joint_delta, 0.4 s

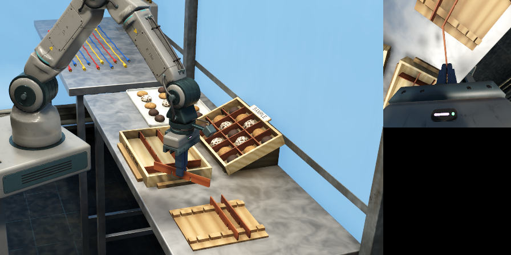R joints 52 30 -19 107 14 44 -7, 248 -455 939, 1 -1 -100, -95 -31 0, 2. Torso joints 523. Base. Camera -678 -1529 1706, 61 68 -41, 76 -65 4

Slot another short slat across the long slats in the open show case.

R462449538587459456418498 B500500500
